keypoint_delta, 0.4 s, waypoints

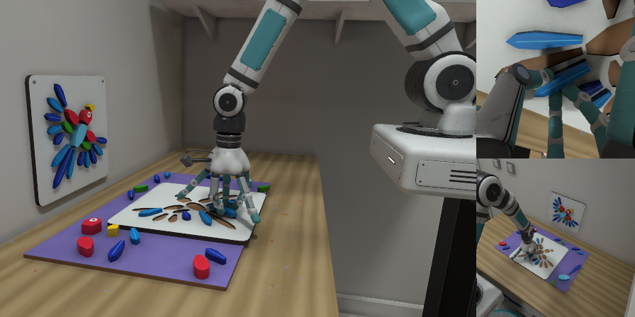R -15 309 806, 0 100 0, 55 0 83, 18, tips 0 -18 147, 111 -36 131, 10 13 146, -10 14 147, -105 -35 136. Base. Camera 350, 1 23 97, 100 -5 0

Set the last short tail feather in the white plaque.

R500506500502500504497500496t500502499i500500500m499498500r500499499l496499496 B500500500
